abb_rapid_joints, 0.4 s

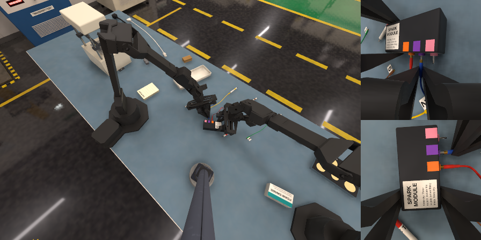R joints 65 38 74 14 59 123, 254 38 16, -11 23 -97, 90 43 0, 43. L joints 47 13 126 64 28 12, 276 110 20, -1 -60 -80, -35 75 -56, 4. Camera -106 35 649, 40 26 -88, 54 -84 0
T_ROB_R: MoveAbsJ [64.8,38.1,74.4,13.7,58.6,123.0], vmax, fine, tool0;
T_ROB_R: g_MoveTo 43.2;
T_ROB_L: MoveAbsJ [47.3,12.7,125.9,64.4,27.8,12.4], vmax, fine, tool0;
T_ROB_L: g_MoveTo 3.6;

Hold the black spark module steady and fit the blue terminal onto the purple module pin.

T_ROB_R: MoveAbsJ [64.8,38.1,74.4,13.8,58.3,123.1], vmax, fine, tool0;
T_ROB_R: g_MoveTo 39.1;
T_ROB_L: MoveAbsJ [47.8,12.1,129.3,78.5,25.9,-2.6], vmax, fine, tool0;
T_ROB_L: g_MoveTo 0.0;
